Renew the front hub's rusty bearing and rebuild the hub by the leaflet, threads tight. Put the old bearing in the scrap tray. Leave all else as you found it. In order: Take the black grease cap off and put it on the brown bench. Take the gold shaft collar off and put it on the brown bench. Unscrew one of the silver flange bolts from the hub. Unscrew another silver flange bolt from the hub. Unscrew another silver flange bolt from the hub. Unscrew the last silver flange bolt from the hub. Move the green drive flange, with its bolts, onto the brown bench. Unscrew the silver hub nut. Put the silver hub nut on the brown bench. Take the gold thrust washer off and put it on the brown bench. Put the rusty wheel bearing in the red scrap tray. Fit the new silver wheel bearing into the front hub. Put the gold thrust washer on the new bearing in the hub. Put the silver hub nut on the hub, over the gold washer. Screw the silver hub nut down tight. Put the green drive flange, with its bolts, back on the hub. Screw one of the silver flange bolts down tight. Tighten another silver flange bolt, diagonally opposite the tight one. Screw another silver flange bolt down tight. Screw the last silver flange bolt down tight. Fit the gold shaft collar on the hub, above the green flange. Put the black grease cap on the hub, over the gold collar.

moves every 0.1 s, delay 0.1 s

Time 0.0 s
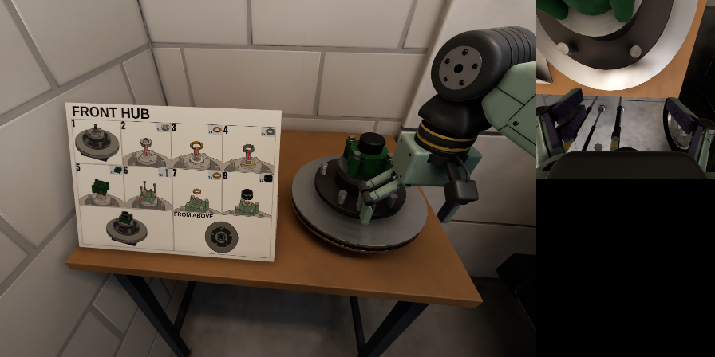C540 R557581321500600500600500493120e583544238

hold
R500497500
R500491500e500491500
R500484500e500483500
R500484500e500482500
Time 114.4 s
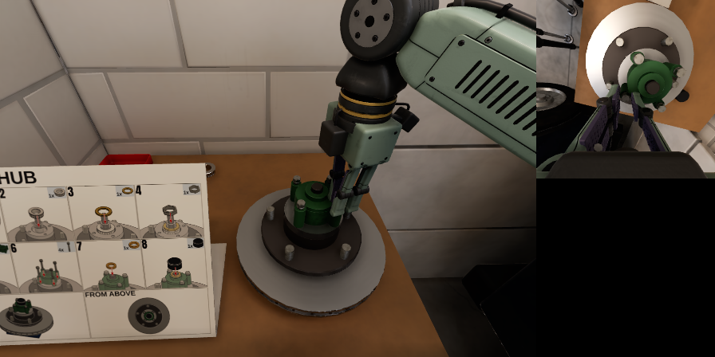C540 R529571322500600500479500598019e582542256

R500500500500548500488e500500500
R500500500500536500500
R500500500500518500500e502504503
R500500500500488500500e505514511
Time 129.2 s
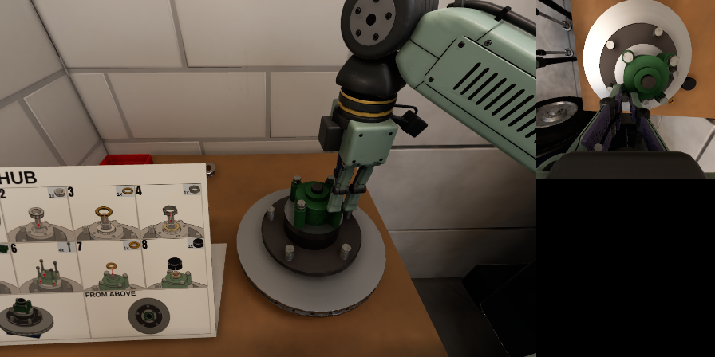C540 R529570322500600500481500598012e583545259

R501500499500443500500e500501500
R501500499500444500500e500500499
R501500500500443500500e500500500
R501500500500441500500e499498499
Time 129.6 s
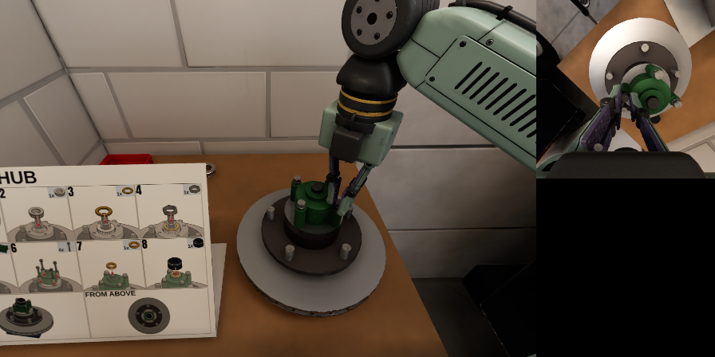C540 R529570322500600500415500552012e583545259

R501500500500443499500e501505505
R501500500500442499500e504515513
R501500500500446500500e504514512
R501500500500466500500
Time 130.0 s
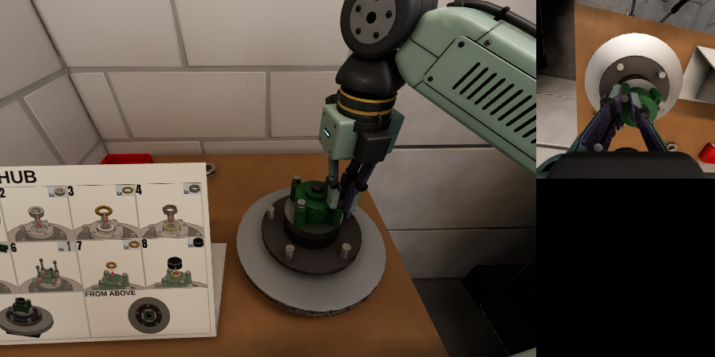C540 R529570322500600500405500470012e584547261

R501500501500487500500
Re500499498
hold
hold
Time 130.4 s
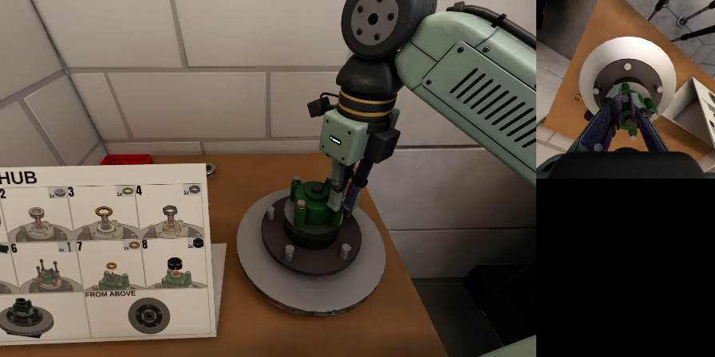C540 R529570322500600500418500442012e585550263

R501500501500523500510
R501500501500546500507e493474478
R501500500500557500500e492476479
R500499499500556500500e497491491
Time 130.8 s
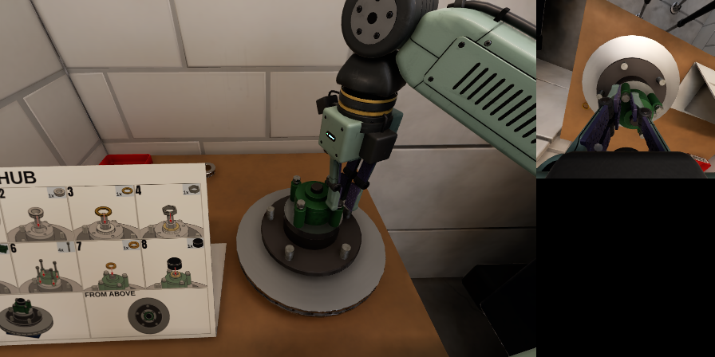C540 R529570322500600500405500470018e583544258

R500500501501555500500e499499498
R500500501500555500500e500500501
R500500500500556500500e500500500
R500500500500556500500e501501501
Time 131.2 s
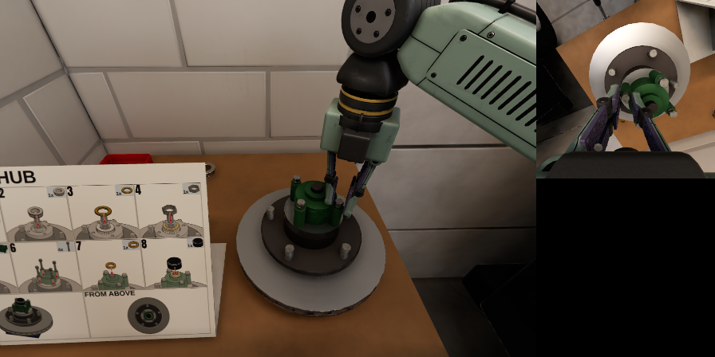C540 R529570322500600500413500549019e582542256

R500500500500556500500e500500500
R500500500500555500500e500500500
R500500500500555500500e500501501
R500500500500556500500e500500500
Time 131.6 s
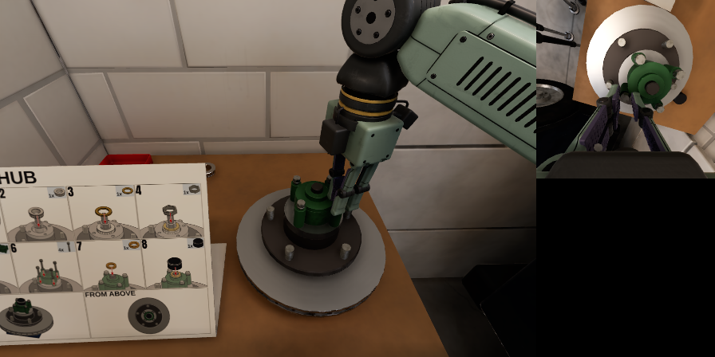C540 R529570322500600500475500597019e582542256

R500500500500556500500e500500501
R500500500500553500488e500500500
R500500500500539500500e500501501
R500500500499519500500
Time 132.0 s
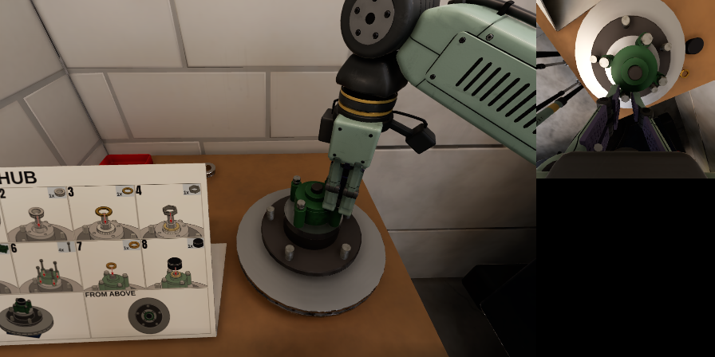C540 R529570322500600501552499586018e582542256

R500500500500486500500e503509508
R500500500500459500500e504510508
R500500500500445500500e502504503
R500500499500443500500e501503502
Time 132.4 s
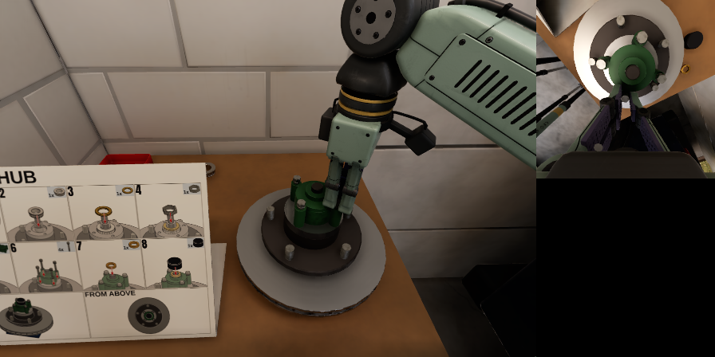C540 R529570322500600500542500591012e583544258

R500500499500443500500e500501501
R500500500500442500500e499498499
R500500500500442500500e499498499
R501500500500442500500e500501501
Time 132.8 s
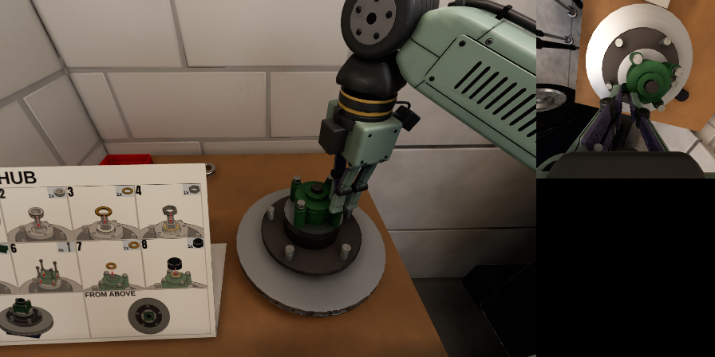C540 R529570322500600500461500592012e583545258

R501500500500442500500e500500500
R501500500500442500500e500500500
R501500500500442499500e500499499
R501500500500443499500e502506505
